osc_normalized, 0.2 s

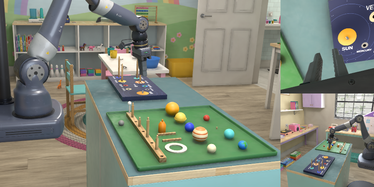R 544 139 142, 13 3 -99, -14 99 1, 23. Base. Camera 104 -1400 523, 26 92 -29, 97 -26 3

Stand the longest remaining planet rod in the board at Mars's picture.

[-0.069, -0.300, -0.008, -0.004, 0.006, -0.137, 0.59, 0.000, 0.000, 0.000]
